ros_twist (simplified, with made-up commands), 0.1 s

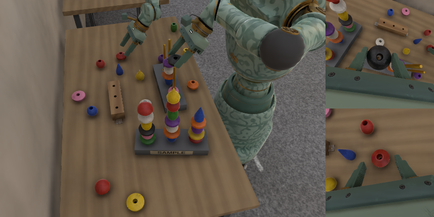R 588 -259 55, 64 0 -77, -1 -100 -1, 68. L 484 91 240, 64 -4 -77, -6 -100 0, 55. Base. Camera 768 720 826, -22 -58 -78, -93 36 0

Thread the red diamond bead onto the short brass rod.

right_twist: {linear: {x: 0.028, y: -0.004, z: -0.028}, angular: {x: 0.00, y: 0.00, z: 0.00}}
right_gripper: {position: 0.068}
left_twist: {linear: {x: 0.003, y: 0.000, z: -0.039}, angular: {x: 0.00, y: 0.00, z: 0.00}}
left_gripper: {position: 0.053}
cmd_vel: {linear: {x: 0.000, y: 0.000}, angular: {z: 0.00}}
